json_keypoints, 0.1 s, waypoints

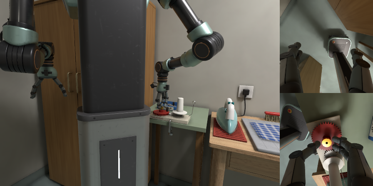R 263 -362 76, 0 -1 -100, 56 -83 1, 30, tips 0 -24 146, 12 23 147, -12 23 147. L 349 258 159, 0 0 -100, 0 -100 0, 126, tips 0 75 145, 12 -74 147, -12 -74 147. Base. Camera -566 83 315, 93 -34 -17, -34 -94 2
{"right": {"points": [262.3, -361.2, 196.0, 248.6, -341.2, 75.8, 276.9, -382.9, 76.2], "thumb": [0.0, -24.3, 145.6], "index": [11.5, 23.1, 147.1], "middle": [-11.5, 23.2, 146.9]}, "left": {"points": [349.6, 257.8, 278.5, 349.5, 185.0, 158.3, 349.4, 331.1, 158.7], "thumb": [0.0, 75.2, 145.4], "index": [11.5, -74.1, 146.5], "middle": [-11.5, -74.1, 146.5]}, "base": [0.0, 0.0, 0.000]}

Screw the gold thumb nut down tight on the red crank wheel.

{"right": {"points": [262.2, -361.9, 195.8, 243.8, -346.0, 75.6, 282.3, -378.1, 75.9], "index": [11.5, 23.2, 147.0], "middle": [-11.5, 23.4, 146.9]}, "left": {"points": [349.5, 258.1, 278.5, 349.5, 185.1, 158.5, 349.4, 331.2, 158.6]}, "base": [-0.2, 0.2, 0.000]}
